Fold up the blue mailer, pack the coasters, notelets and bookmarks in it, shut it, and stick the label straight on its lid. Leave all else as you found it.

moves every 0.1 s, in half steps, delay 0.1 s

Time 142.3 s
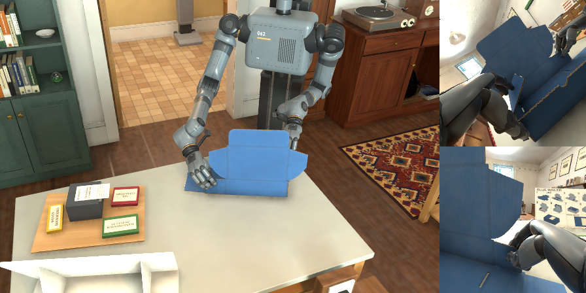C536 R495746533560573467487468406000t517538623i524552625m506551622r487548620e487711657 L562735560488586451521550584082t516502624i528402624m506404625r487460567e619721678

L493506495494488501500t501478501i499512502m500510500r500500497e490500503
L494508492494492501500t502464498i499519501m500519499e497500499
L496508491492494502500t502465497i499519501m500516499r500500497e503500496
Ri497472483 L496506491491498500500t503475495i499518499m500513498r500500497e510502493
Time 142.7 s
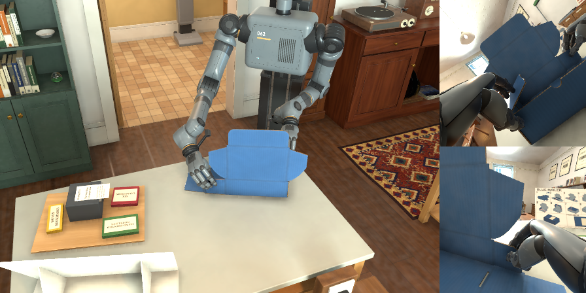C536 R495746533560573467486469406000t517538623i524552625m506550622r487547620e487711657 L561736559491583444514556581038t516473624i527416626m506420624r487460563e618720679

L495504489491500500500t503480493i498521496m500515497r500500497e515504490
L495502489494500501500t502492496i499516497m500511499r500500497e518504487
L498504492496500502500t500499499m500507500r500500497e518502487
Lt499505502i500504500m500501502
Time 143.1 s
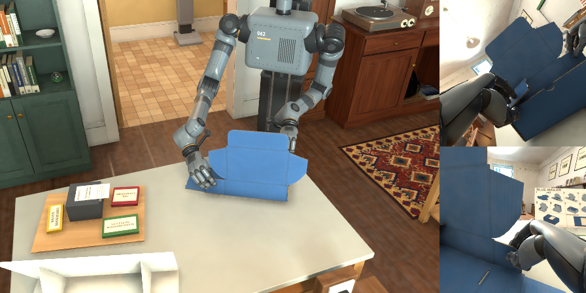C536 R495746533560573467486469406000t517538623i524552625m506550622r487547619e487711657 L560735558490580441513560579019t517466621i526429624m506432622r487459560e622721676

L497504495t499505501r500499498
Lt500503501
Lt501503500i500501500m500499500r500499500
Lt501503501r500500501
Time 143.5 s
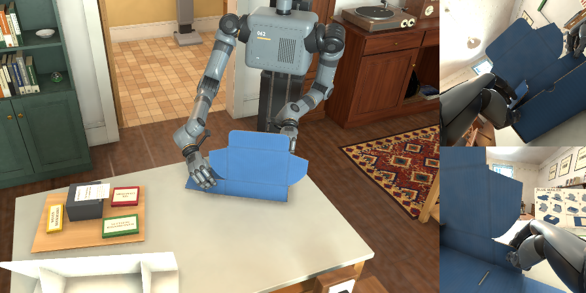C536 R495746533560573467486469406000t517538623i524552625m506550622r487547619e487711657 L560735558490580441513560579022t517471622i526431624m506432624r487459558e622721676

Lt500503501m500498500r500500502
L497508499t500505501i500498501m500497501r500500503e508502494
L498512501504500498500t500508501i501494501m500493501r500501505e515502490
L499510503510500497500t500511500i501492500m500491500r500501506e514502487
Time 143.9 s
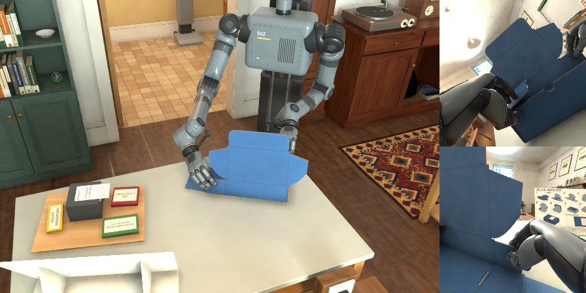C536 R495746533560573467486468406000t517538623i524552625m506550622r487547619e487711657 L560736559490580441513560579031t517476623i526428625m506428624r487459562e624721675

L501506502514500498500t500509500i501493500m500493500r500501505e510504484
L500504500518500496500t500506500i501494500m500496500e512506474
L500500500520500495500e519508462
L503498496524510495500i500498500e542506440
